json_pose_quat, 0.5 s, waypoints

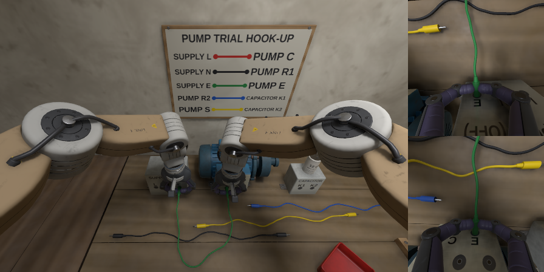R 465 -82 818, 11 0 -99, 0 100 0, 4, tips 0 -11 129, 0 10 130. L 468 86 823, 5 0 -100, 0 100 0, 4, tips 0 11 129, 0 -10 130. Base. Head 0 40. Camera 104 0 1393, 76 0 -65, 0 -100 0
{"right": {"position": [0.465, -0.082, 0.818], "rotation": [0.053, 0.000, 0.999, 0.001], "gripper": 0.004, "thumb": [0.000, -0.011, 0.129], "index": [0.000, 0.010, 0.130]}, "left": {"position": [0.468, 0.086, 0.823], "rotation": [0.026, 0.000, 1.000, 0.000], "gripper": 0.004, "thumb": [0.000, 0.011, 0.129], "index": [0.000, -0.010, 0.130]}, "base": [0.000, 0.000, 0.000], "head": [-0.001, 0.699]}

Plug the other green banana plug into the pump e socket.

{"right": {"position": [0.467, -0.082, 0.820], "gripper": 0.015, "thumb": [0.000, -0.017, 0.129], "index": [0.000, 0.015, 0.131]}, "left": {"position": [0.470, 0.086, 0.826], "rotation": [0.027, 0.000, 1.000, 0.000], "gripper": 0.016, "thumb": [0.000, 0.018, 0.129], "index": [0.000, -0.017, 0.131]}}
